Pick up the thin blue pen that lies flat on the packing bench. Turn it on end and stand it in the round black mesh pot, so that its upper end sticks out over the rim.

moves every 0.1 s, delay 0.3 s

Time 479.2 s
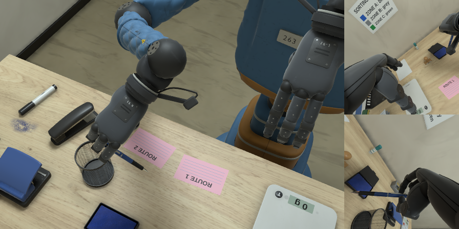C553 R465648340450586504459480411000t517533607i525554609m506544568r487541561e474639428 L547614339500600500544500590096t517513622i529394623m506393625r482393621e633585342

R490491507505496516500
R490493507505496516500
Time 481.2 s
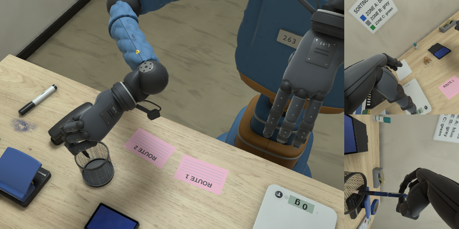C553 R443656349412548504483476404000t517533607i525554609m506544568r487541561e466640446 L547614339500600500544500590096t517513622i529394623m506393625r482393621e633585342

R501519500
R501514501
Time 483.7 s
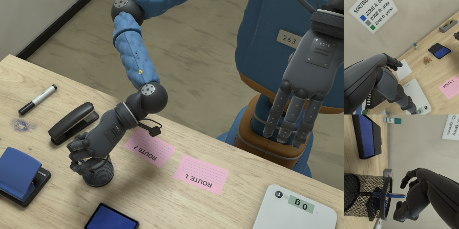C553 R443671350413550503482475405025t517517609i526573610m506544573r487540565e468647447 L547614339500600500544500590096t517513622i529394623m506393625r482393621e633585342

R529467509e499490492
R530468510e500489490
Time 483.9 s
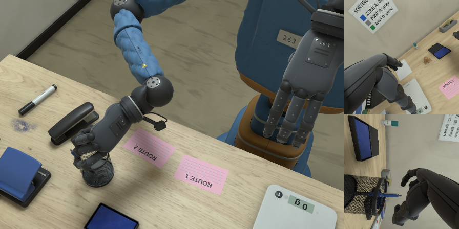C553 R447666351413550503482475405033t517512611i527579611m506544574r487540566e468646447 L547614339500600500544500590096t517513622i529394623m506393625r482393621e633585342

R530469510
R526474508
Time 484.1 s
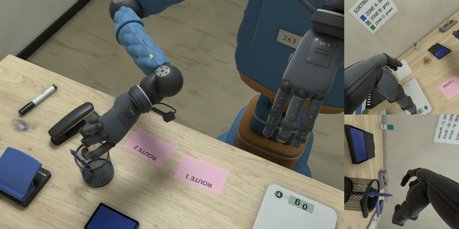C553 R453659353413550503482474405033t517513610i527579611m506544575r487540566e467644447 L547614339500600500544500590096t517513622i529394623m506393625r482393621e633585342

R520480506
R511488504
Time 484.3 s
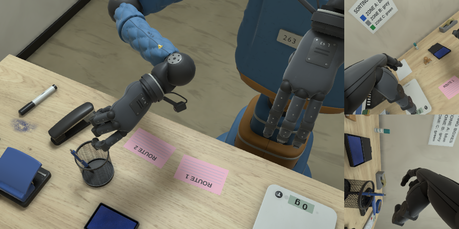C553 R459652355413550503482474405033t517513610i527579611m506544575r487540567e467641445 L547614339500600500544500590096t517513622i529394623m506393625r482393621e633585342

R505495501
hold
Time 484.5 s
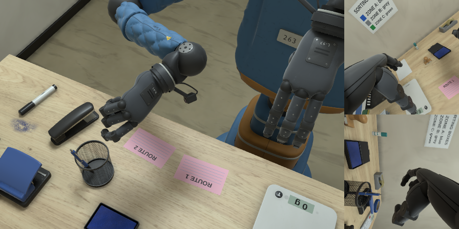C553 R464648357413550503482474405033t517513610i527579611m506544575r487540567e467640443 L547614339500600500544500590096t517513622i529394623m506393625r482393621e633585342

R501499501
R501499501
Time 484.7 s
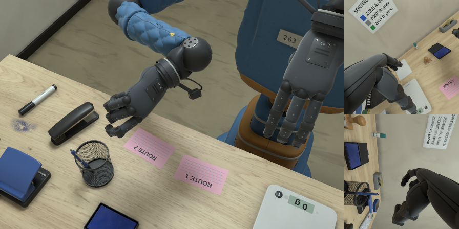C553 R466646357413550503482475405033t517513610i527579611m506544575r487540567e468640442 L547614339500600500544500590096t517513622i529394623m506393625r482393621e633585342

hold
hold
